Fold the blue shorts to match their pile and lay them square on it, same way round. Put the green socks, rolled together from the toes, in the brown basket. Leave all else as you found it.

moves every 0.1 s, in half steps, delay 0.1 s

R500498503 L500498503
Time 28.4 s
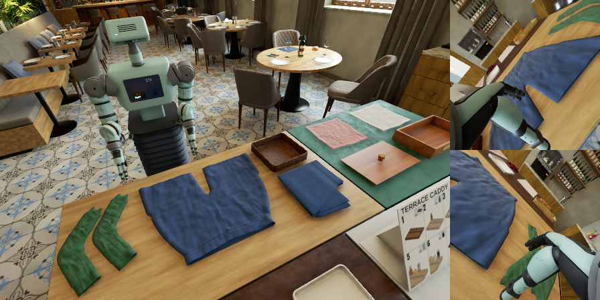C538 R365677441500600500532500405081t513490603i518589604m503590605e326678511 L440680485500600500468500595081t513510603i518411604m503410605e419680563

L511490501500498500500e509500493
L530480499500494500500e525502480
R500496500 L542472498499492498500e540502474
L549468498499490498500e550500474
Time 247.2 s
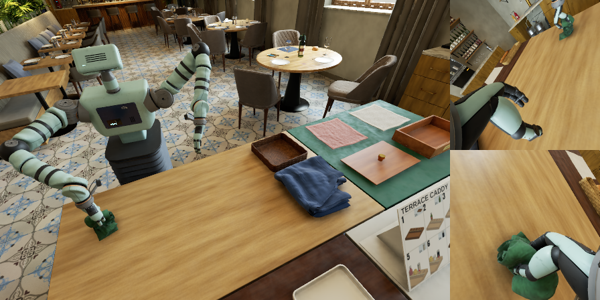C538 R346701393469589533560545434009t513526605i517547604m503548604e282622418 L452668469500600500504500600048t512491605i518430605m504430605e459573545

R493498508520498520500i498478488m501488494
R491500507520498520500
R492500506520500520500
R495500506520500520500t505541477m501488495
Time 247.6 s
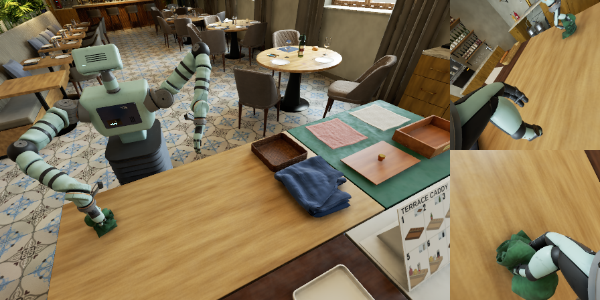C538 R345701394456578546553563443009t513526605i518546604m503547604e290623417 L452668469500600500504500600048t512491605i518430605m504430605e459573545

R495500506519498518500
R495500506518498516500
R496500505518500516500
R497502502515500516500
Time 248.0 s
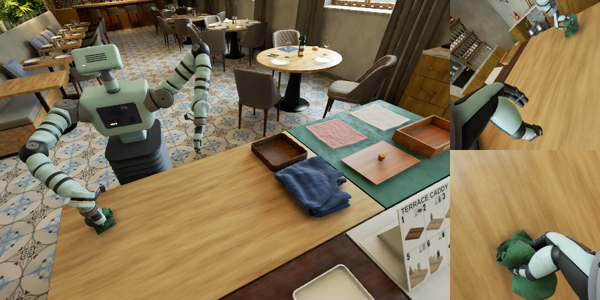C538 R344701396445561557542579456008t513526605i518546604m504547604e302627418 L452668469500600500504500600048t512491605i518430605m504430605e459573545

R497504500515498516500
R500506497514500515500
R502506499513500513500
R500504503510500510500
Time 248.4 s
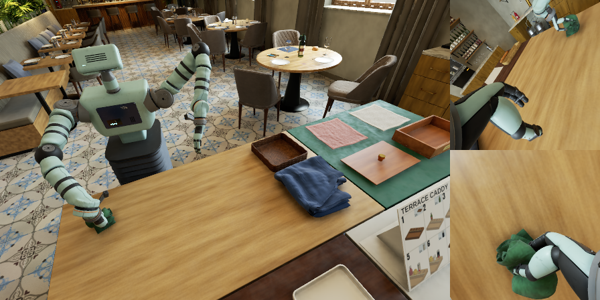C538 R344702395440549563534587464008t513526605i518546604m504547604e311632421 L452668469500600500504500600048t512491605i518430605m504430605e459573545

R498502504
hold
hold
hold
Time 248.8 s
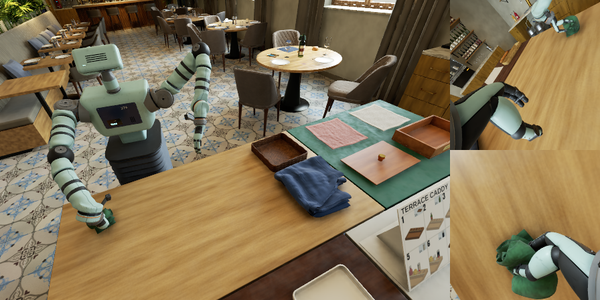C538 R344703395438544565530590468008t513526605i518546604m504547604e317636423 L452668469500600500504500600048t512491605i518430605m504430605e459573545

hold
hold
hold
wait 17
R502498496496498495500
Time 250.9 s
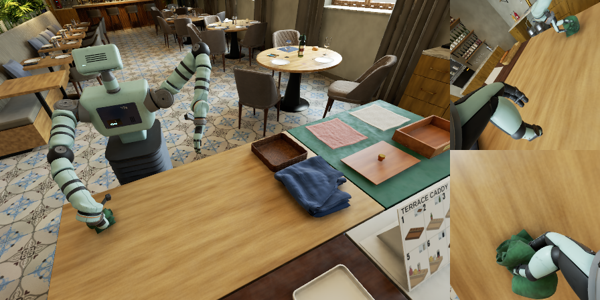C538 R344703395438544565530590468008t513526605i518546604m504547604e317636423 L452668469500600500504500600048t512491605i518430605m504430605e459573545

R510498490493498491500
R513498487490500490500
R512500486490500490500e494504502
R512500486489500489500e490504497
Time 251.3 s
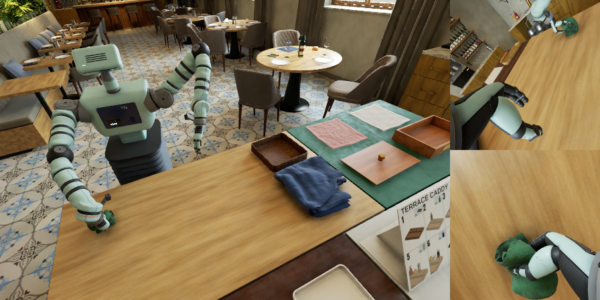C538 R346703393440550562535586464008t513526605i518546604m504547604e317635423 L452668469500600500504500600048t512491605i518430605m504430605e459573545

R510500487489500489500t505541479i498479489e495500496
R510500490492500493500t503533485i498485493m500492496
R506502495495500496500t501517495i499495498m500498499
R505498496490500490500t499499499i499508501m500507501
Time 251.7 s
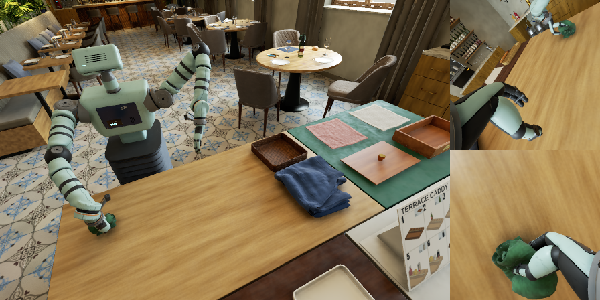C538 R350705389444559558541581457009t514525605i521546604m504548605e316636423 L452668469500600500504500600048t512491605i518430605m504430605e459573545

R504492495481500482500t499504499i496504501m500502501
R502490496476500476500t499498499i497507500m500506500 L496496501
R500492497475500474500t500501499i498503500m499502500
R500494497477502477500t500496499i498508499m499507499
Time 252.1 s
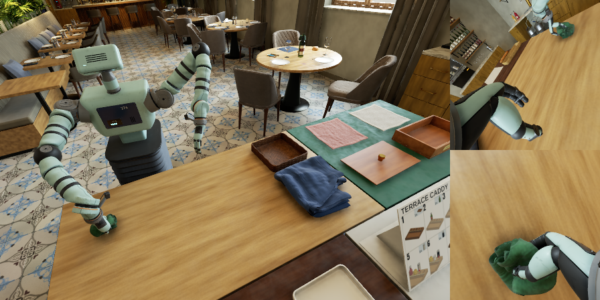C538 R351704387451572549550570448017t513524605i518554606m504554606e305631419 L452668469500600500504500600048t512491605i518430605m504430605e459573545

R505494496481502479500t500499499i499503499m500503499
R505494496484500482500t500493499i500508499m500508499
R504496495486500485500t500495499i501502500m500502500
R504496495489500489500t500489499i502506500m500506500
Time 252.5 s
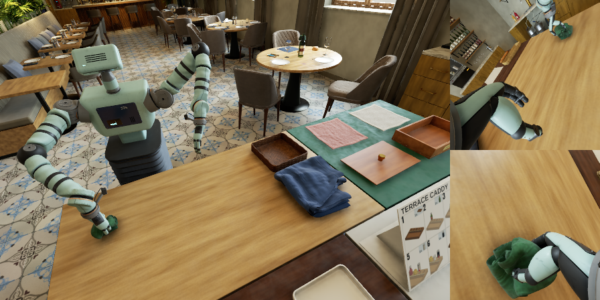C538 R353704386465586536560551438031t512519604i516562605m503562605e293628418 L452668469500600500504500600048t512491605i518430605m504430605e459573545

R504496495490500490500t500495500i501502500m500502500
R504496495490500490500t500494501i501505500m500506500
R503496498491500492500t500498501m500504500
R502488499491500492500t500498501i500504501m500504500
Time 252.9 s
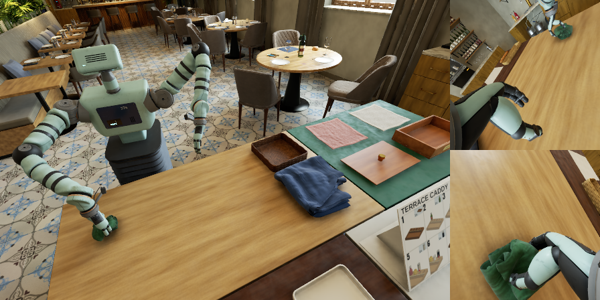C538 R355704384471591529563541434043t512511604i518566605m503567605e290627418 L452668469500600500504500600048t512491605i518430605m504430605e459573545

R500478500490500490500t500499500
R498470501489500489500
R497468502487500487500t500498500i500501500m500502500
R495470504486500485500
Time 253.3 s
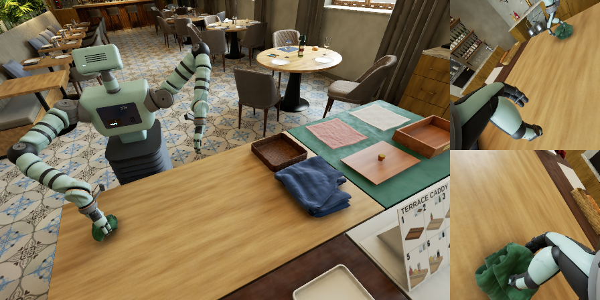C538 R355700384477595523565532432047t512510604i518570606m503569605e286625418 L452668469500600500504500600048t512491605i518430605m504430605e459573545

R492472506485500484500i500502499
R489474509485500484500
R489478511485500487500t501498500m500501500
R489482511486500488500i500501500e469492506
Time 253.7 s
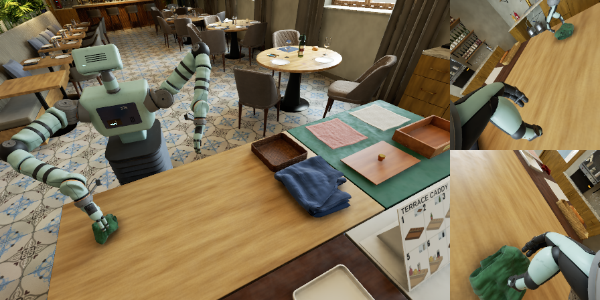C538 R354694384490599510568514429051t512508604i518571605m503571605e275622419 L452668469500600500504500600048t512491605i518430605m504430605e459573544

R490484510490500490500t500499500
R493490508495500494500
hold
hold
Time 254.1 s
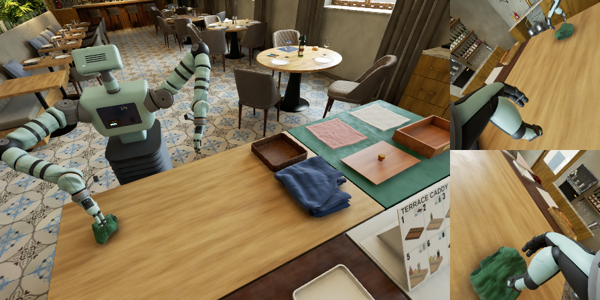C538 R353692386496600503569505428053t513507604i518572605m503571605e271621420 L452668469500600500504500600048t512491605i518430605m504430605e459573544

hold
hold
hold
R498498501
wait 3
R496498505495502496500t500498500i500502500m500503500
R495498509490502490500
